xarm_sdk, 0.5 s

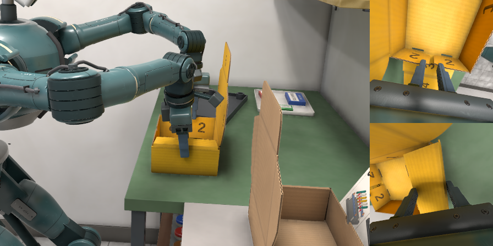R 472 -96 877, 11 31 -94, 5 -95 -30, 62. L 475 138 876, 1 -1 -100, -100 1 -1, 25. Base. Camera 486 -1195 1293, -1 95 -32, 100 3 5
right.set_servo_cartesian([471.7, -96.0, 876.8, -162.2, -7.1, 0.8])
right.set_gripper_position(480)
left.set_servo_cartesian([474.7, 138.2, 876.4, -179.3, -0.7, -90.4])
left.set_gripper_position(195)
base.move(0.0, 0.0, 0.0)

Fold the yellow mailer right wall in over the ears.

right.set_servo_cartesian([478.6, -88.8, 856.2, -172.8, -12.7, 0.7])
right.set_gripper_position(387)
left.set_servo_cartesian([477.1, 139.6, 860.8, -180.0, -0.4, -90.3])
left.set_gripper_position(223)
base.move(0.0, -0.1, 0.0)
